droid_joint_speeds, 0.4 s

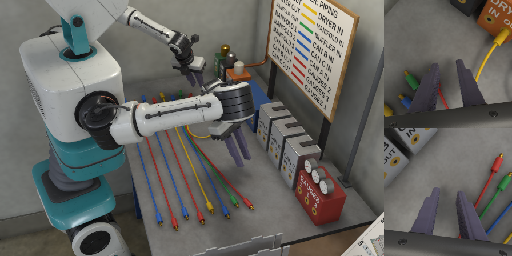R joints 109 34 -125 111 -103 80 -30, 471 -255 923, 23 -38 -90, -94 -32 -11, 29. L joints 98 36 -112 96 66 -71 100, 589 224 924, 42 18 -89, 53 -85 8, 29. Torso joints 390. Base. Camera -178 -1025 1815, 40 68 -61, 86 -51 0

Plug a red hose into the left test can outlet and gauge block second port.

[-0.08, 0.43, -0.05, 0.07, 0.02, 0.36, 0.20, 0.77, -0.03, -0.16, -0.06, 0.03, -0.05, -0.39, 0.60, 0.77, 0.001, 0.000, 0.000, 0.000]
